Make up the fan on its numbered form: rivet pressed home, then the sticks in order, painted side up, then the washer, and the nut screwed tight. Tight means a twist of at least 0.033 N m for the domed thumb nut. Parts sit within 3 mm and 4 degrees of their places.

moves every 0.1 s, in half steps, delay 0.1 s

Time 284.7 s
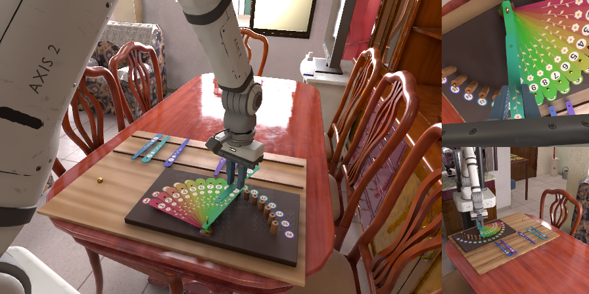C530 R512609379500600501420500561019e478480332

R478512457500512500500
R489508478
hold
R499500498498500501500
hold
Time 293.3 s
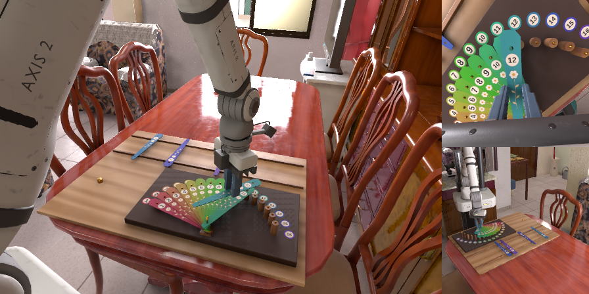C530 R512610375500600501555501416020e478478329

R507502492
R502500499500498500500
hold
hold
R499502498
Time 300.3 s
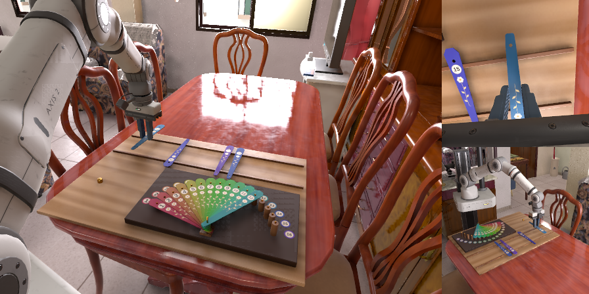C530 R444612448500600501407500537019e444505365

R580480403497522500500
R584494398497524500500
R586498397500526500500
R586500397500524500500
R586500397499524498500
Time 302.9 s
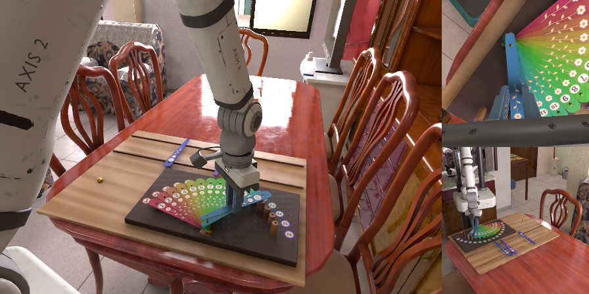C530 R511613366501600500453500588019e479477327

R500514500
R500510500
hold
hold
hold
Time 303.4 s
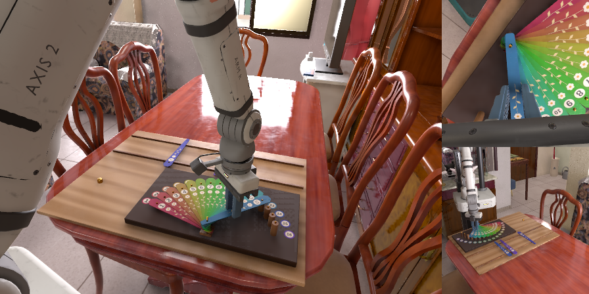C530 R511617366501600500453500588019e481479329

R500500500500500500510
R500500500500500500508
hold
hold
R500492500
R500480500
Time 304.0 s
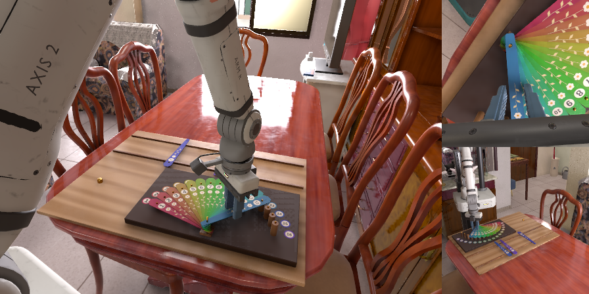C530 R511617366501600500453500588027e481479329

R499468513500496500500
R502462533500488500500
R505468561500478500500
R507482587500470500500
R507496607500464500500
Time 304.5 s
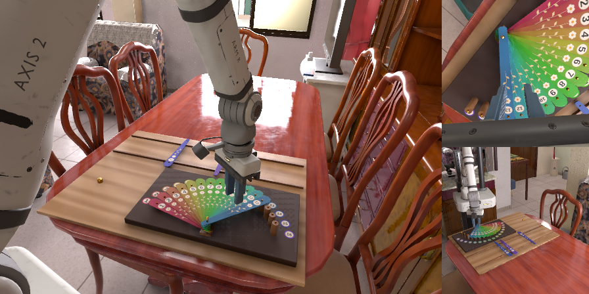C530 R512609373501600500445500584027e478477328

R508502616500460500500
R509500617501458502500
R509500617501458502500
R508506618500460500500
R507514617500460500500
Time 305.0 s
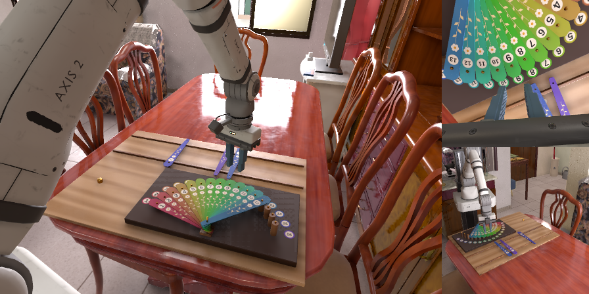C530 R515608404500600500419500558027e479489344

R507522607502462499500
R507528587502468499500
R505526561502478499500
R503518535503488500500
R502508516
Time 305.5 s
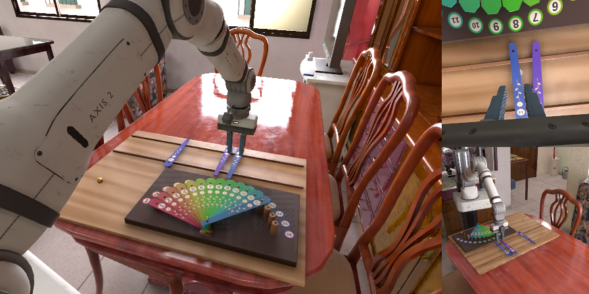C530 R516614429500600499405500530027e481508358

hold
R500500500500500500500
hold
hold
R499516498
R499532498
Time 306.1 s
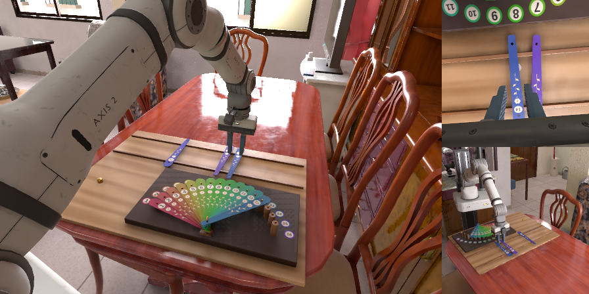C530 R517616432500600500404500528027e481510360

R500542500
R500540500
R500530500
R500520500
R500512500
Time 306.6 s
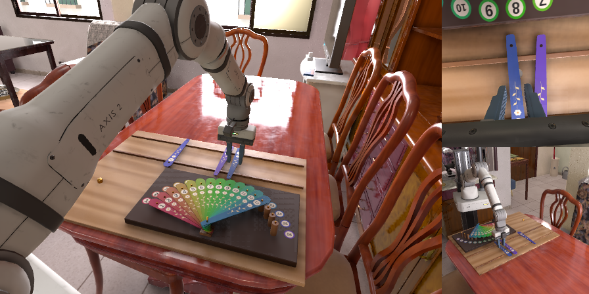C530 R517625431500600500404500528027e482515362

R500506500500500500487
hold
R500500500
hold
R500498500
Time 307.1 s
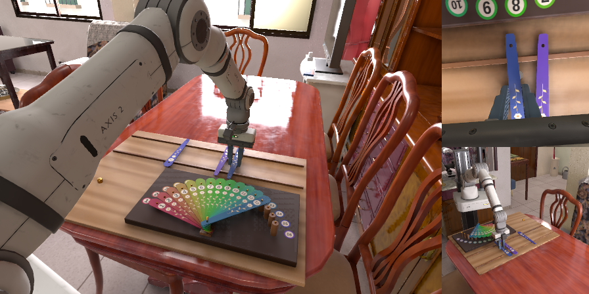C530 R517627432500600500404500528019e482516363

R500486500
R499468496
R498444484500506500500
R498426464500514500500
R497426432500528500500
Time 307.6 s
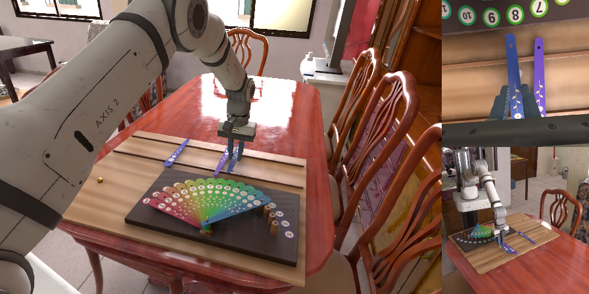C530 R516616428500600500406500533019e481507358

R494440405500540500500
R495466385500546500500
R493486376498550501500
R493498373498552501500
R493500373498552501500
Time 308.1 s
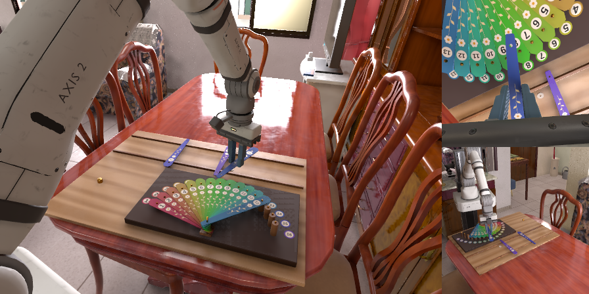C530 R515608401500600501425499566019e479489343

R494504370498552501500
R493508373497550500500
R494512390499544498500
R495514412500536500500
R497512445498522501500
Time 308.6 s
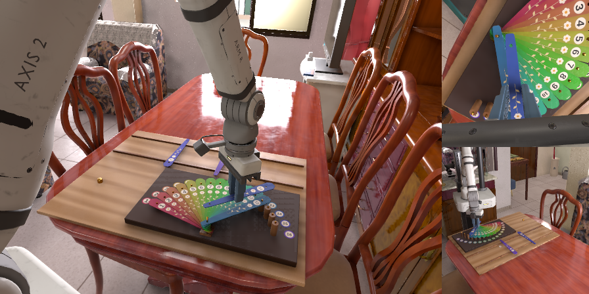C530 R513610369501600501461499592019e478477327

R500508473498510501500
R500504490
R500500497500502500500
hold
hold
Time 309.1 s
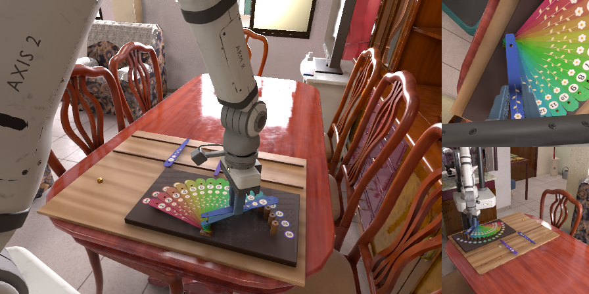C530 R513611363500600500469500595019e479475324

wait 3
R499502498
R499506498
R500510500
R500514500
R500516500
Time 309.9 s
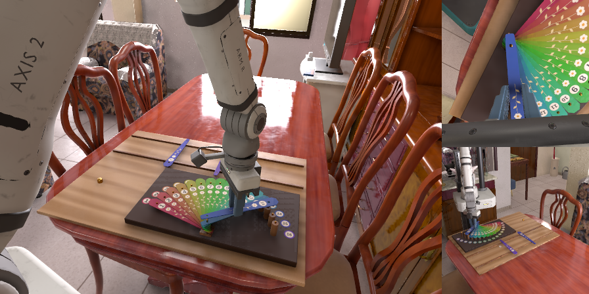C530 R513613363500600500468500595019e480476325

R500514500
R500512500
R500510500
hold
hold
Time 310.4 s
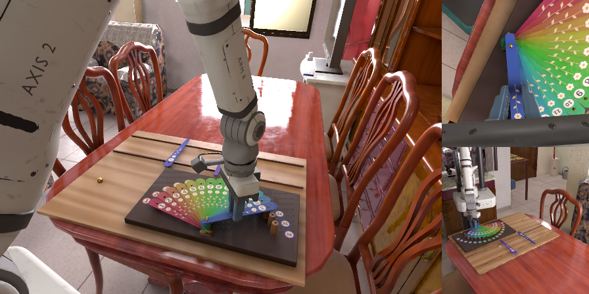C530 R512616363500600500468500595019e481478327

hold
R500500500500500500510
R500500500500500500508
hold
hold
hold
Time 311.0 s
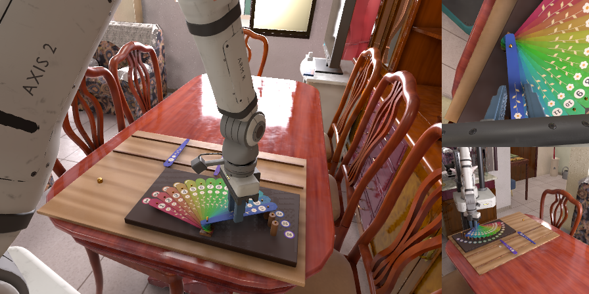C530 R513616363500600500468500595027e482478327

hold
R500492500
R498480501
R492468513500496500504
R482462533500490500500
R470470557500480500500
R455486580500472500500
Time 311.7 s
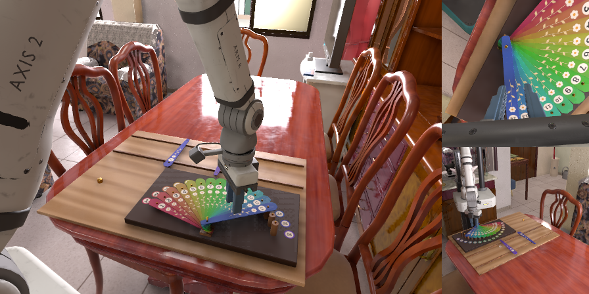C530 R511610367500600501465500594031e478475325

R445498598500468500500
R441500606500466500500
R439500607500464500500
R439500607500464500500
R441500608501464502500
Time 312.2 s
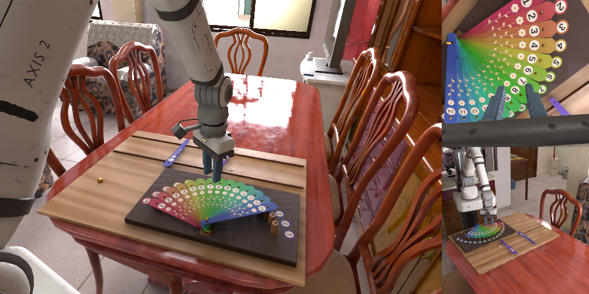C530 R495609395501600500436501577031e468482341

R442500607501464502500
R442500607503466500500
R441500608502466499500
R439504607500464500500
R441512606501464502500
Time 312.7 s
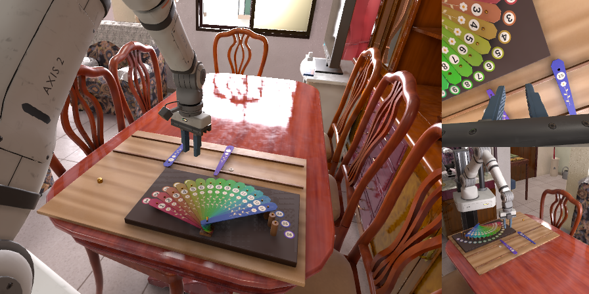C530 R479609425501600500415501552031e460494356

R447520596501468502500
R456528582501474502500
R468528558502480499500
R482520533502488499500
R492510513
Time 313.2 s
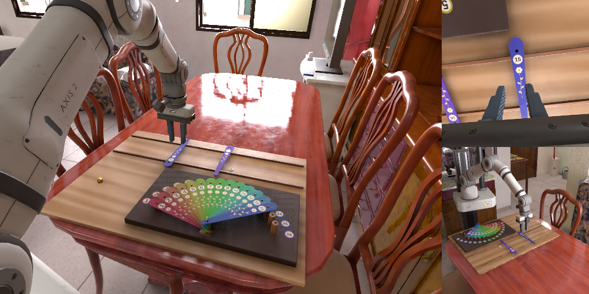C530 R468614445500600500405500530031e455508367

R498504504
R500500500501500502500
R500498500
hold
R500508500
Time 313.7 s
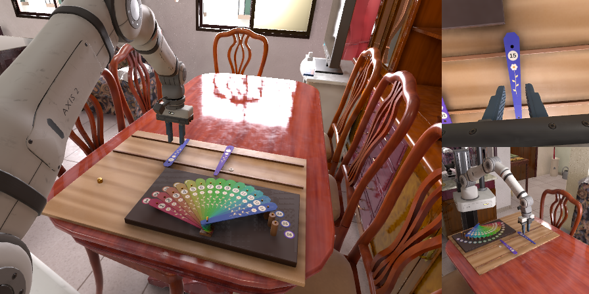C530 R467615447500600500404500528031e455510368

R500524500
R500536500
R500542500
R500534500
R502526499
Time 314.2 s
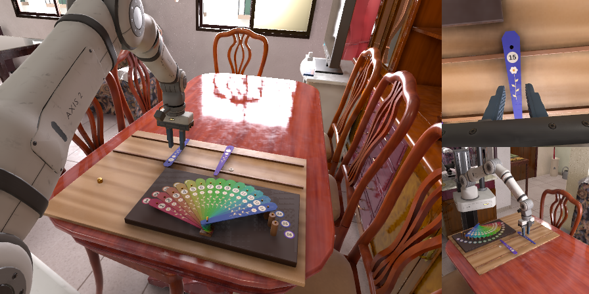C530 R467622447500600500404500528031e455514370

R500516500
R500508500
R499504498500500500485
hold
R500500500
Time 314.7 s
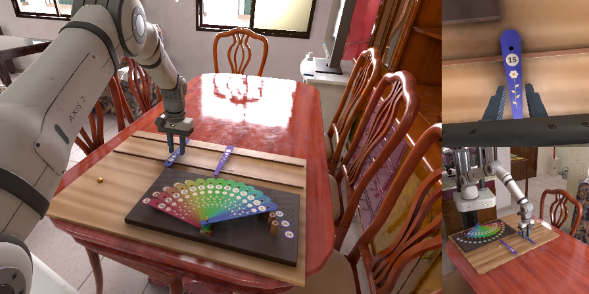C530 R467627447500600500404500528031e455516371

hold
hold
hold
hold
hold
R500492500
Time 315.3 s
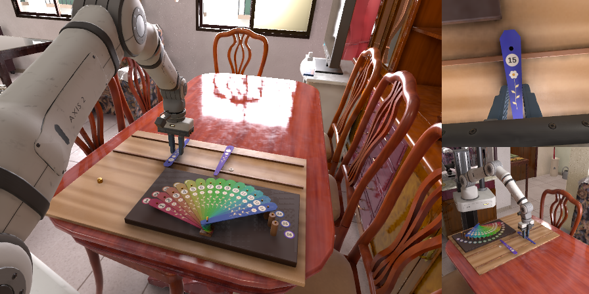C530 R467627447500600500404500528020e456517371

R500478500
R506454491500494500500
R514428475502484499500
R529422451500468500500
R546434424500450500500
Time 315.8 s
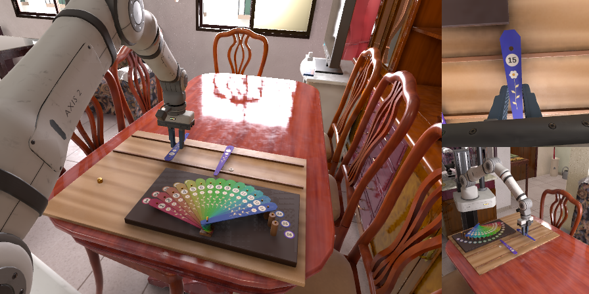C530 R469618445500600501403500523020e456509367

R559458404500436500500
R567478391499428498500
R569494387497426500500
R569500387497424500500
R569500387499424498500
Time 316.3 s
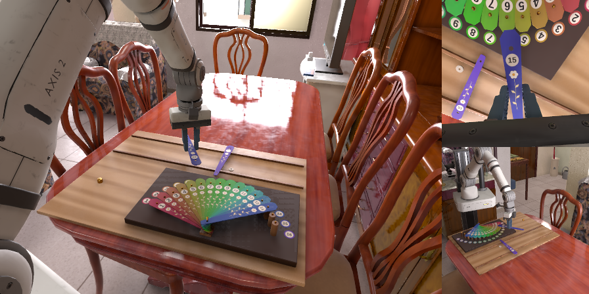C530 R484608420500600501406500466020e463490351

R569498387499424498500
R569500387499422498500
R569500387499422498500
R569502387500424500500
R569504387500424500500
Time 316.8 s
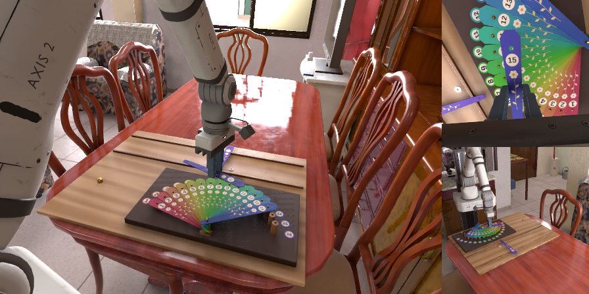C530 R502608389500600501452501412020e472479335

R564510395499428498500
R555514410499438498500
R541514435499454498500
R524510462499472498500
R510506483499486498500
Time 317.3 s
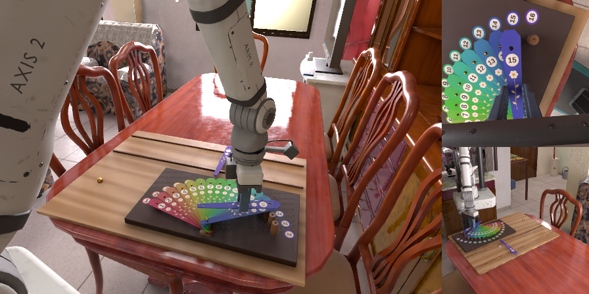C530 R517610363500600501509501400020e481476324

hold
R502500499
hold
hold
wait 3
R498504501500500497500
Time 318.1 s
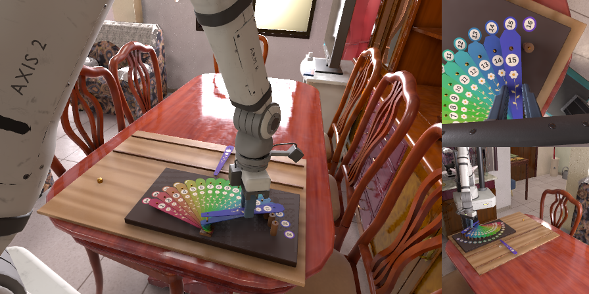C530 R519611361501600500515500401020e482476323

R497506500
R497510500500500497500
R500512500
R500512500
R500512500
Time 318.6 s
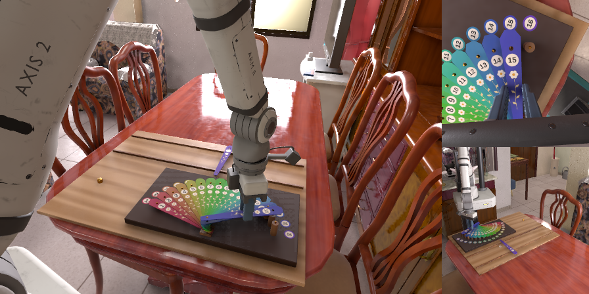C530 R518614361502600501515500401020e482477324

R500510500
R500508500
hold
R500502500
hold
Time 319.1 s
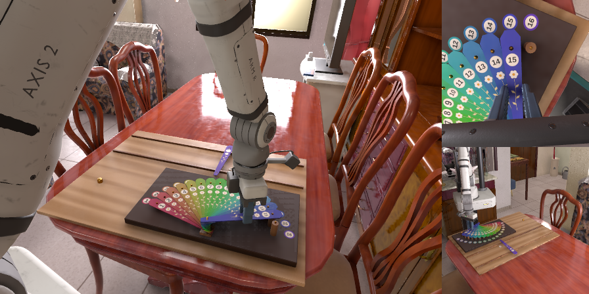C530 R518616361502600501515500401020e484478325

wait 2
R500498500
R503498500502500496500
R503498500502500493500
R500498500501500492500
R498500501500500493500
R499502498499500496500
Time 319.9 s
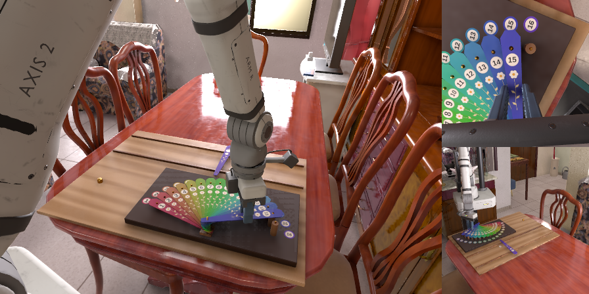C530 R519615361506600502515501401020e482478325

R500502500500500497500
R500500500
hold
hold
R502500499500500500510
R502500499500500500508
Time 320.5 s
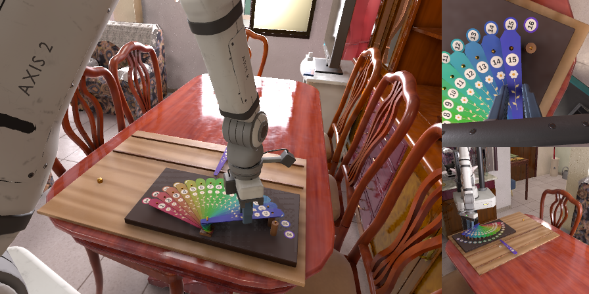C530 R519616361509600502515500401020e482477325

hold
hold
hold
hold
R498492501
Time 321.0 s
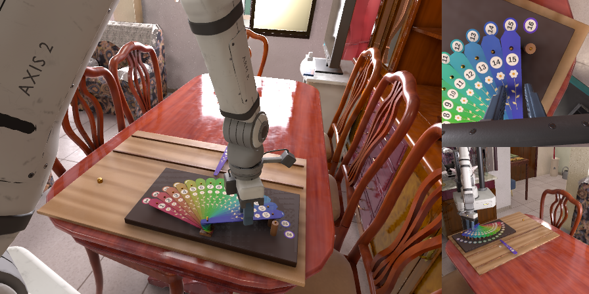C530 R519616361509600502515500401028e482477325

R498478501500502500500
R496468515500512500500
R493466535500528500500
R489476560500548503500
R486488585501568504500
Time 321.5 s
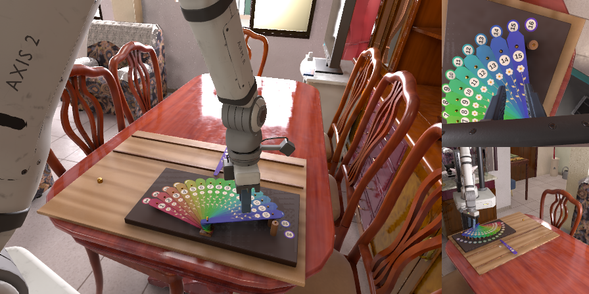C530 R518609367509600500500500400028e479475324

R485498601501578504500
R481500606501584504500
R479500607502586503500
R481500609504586502500
R482500607504586502500
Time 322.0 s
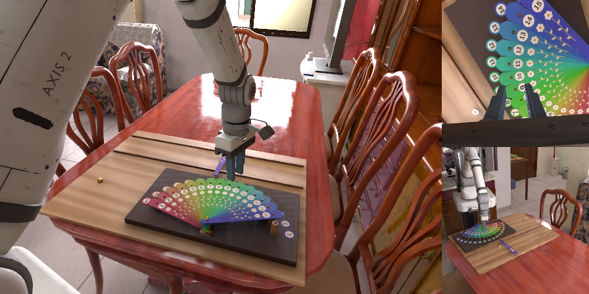C530 R513608394504600497432500427028e477483338

R482500607504586502500
R482504607504586502500
R483510609506586501500
R485520601506580501500
R486528585506568501500
